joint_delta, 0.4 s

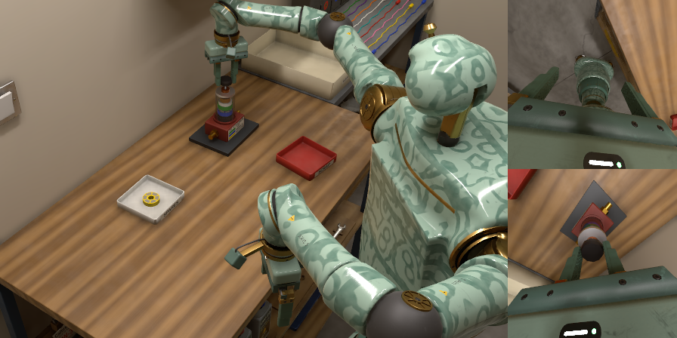R joints 21 96 -16 68 -118 109 -158, 341 -694 196, 1 0 -100, 98 18 1, 36. L joints 124 31 -106 115 138 -94 108, 399 101 237, 0 0 -100, 0 -100 0, 110. Torso joints 332. Base. Camera 628 762 1118, -20 -74 -64, -97 22 4

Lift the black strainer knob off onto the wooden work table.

R679625179603691348635487 B500500500
